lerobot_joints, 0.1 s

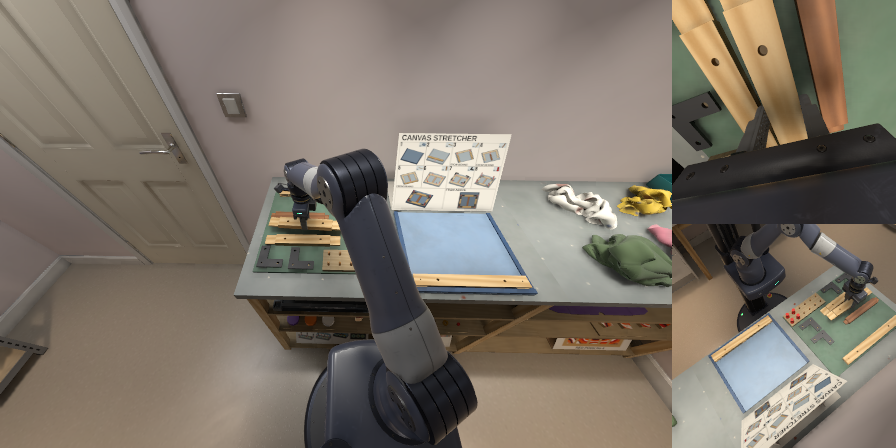R joints -29 55 59 0 65 -58, 565 281 55, 0 0 -100, 100 -5 0, 39. Torso joints 519. Base. Camera 19 157 681, 65 1 -76, 2 -100 0
{"j1.pos": -29.0, "j2.pos": 55.2, "j3.pos": 59.3, "j4.pos": 0.0, "j5.pos": 65.1, "j6.pos": -58.1, "grip.pos": 36, "t1.pos": 519.3, "forward.pos": 0.0, "left.pos": 0.0, "turn_left.pos": 0.0}

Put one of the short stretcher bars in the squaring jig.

{"j1.pos": -26.7, "j2.pos": 49.7, "j3.pos": 63.1, "j4.pos": 0.3, "j5.pos": 66.8, "j6.pos": -57.2, "grip.pos": 1, "t1.pos": 519.3, "forward.pos": 0.1, "left.pos": 0.1, "turn_left.pos": 0.0}
